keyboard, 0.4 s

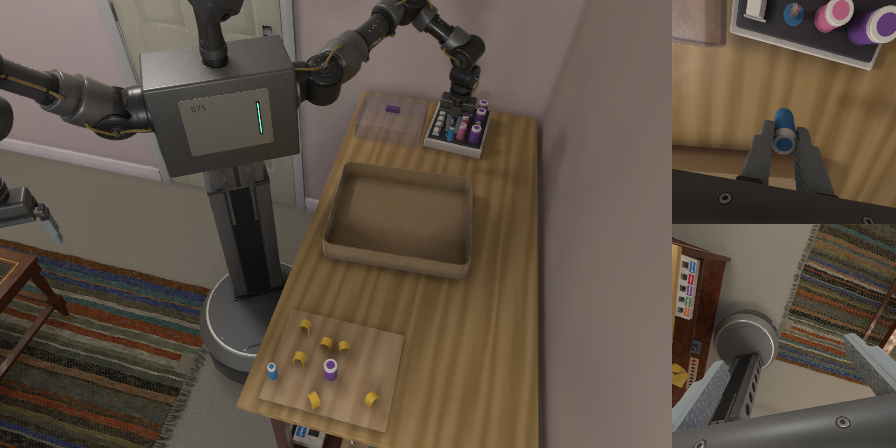R -589 722 577, 0 100 0, -96 0 -29, 110. L 402 1031 1337, 0 100 0, 94 0 -33, 19. Base. Camera 1194, 0 75 66, 100 -1 0

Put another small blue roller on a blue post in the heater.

L> d25 r1 w93 q8 x6
